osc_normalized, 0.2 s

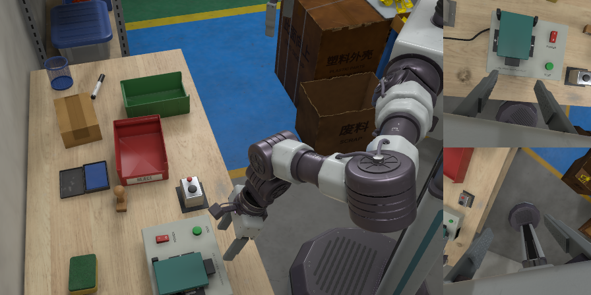R 446 15 428, 0 0 -100, 0 -100 0, 104. L 317 535 164, 30 23 -93, 62 -78 0, 72. Camera 34 1050 1066, 35 -61 -71, -87 -49 0

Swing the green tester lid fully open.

[0.000, 0.000, 0.000, 0.000, 0.000, 0.000, -1.00, 0.035, 0.078, -0.137, 0.052, -0.035, 0.098, -0.38]
